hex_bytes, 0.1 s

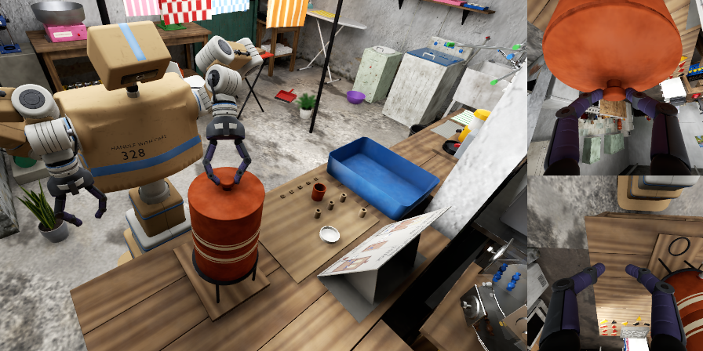R -411 602 486, 7 99 -10, 78 0 62, 30, tips 0 -23 146, 0 23 146. L -49 457 512, 10 76 -64, 99 0 16, 29, tips 0 22 145, 0 -23 146. Base. Camera 907, 6 65 76, 100 -9 0

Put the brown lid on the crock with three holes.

800800800800800800C278008008008008008008037FF80A800800800E4680087E84680074A878800800800
